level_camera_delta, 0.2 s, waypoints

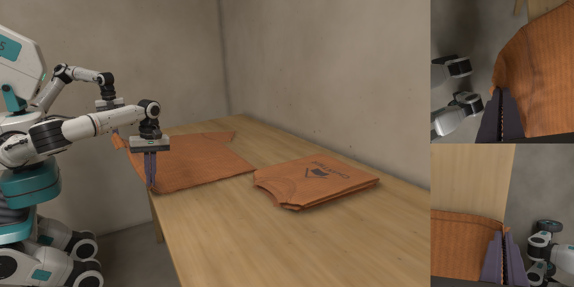R -275 433 919, -14 99 -5, -92 -15 -35, 4. L -531 357 1359, -3 100 -1, 93 4 36, 3. Base. Camera 1284, -3 32 95, 99 10 0

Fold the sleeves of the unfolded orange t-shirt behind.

R517492506495500509497 L552468520502500496498
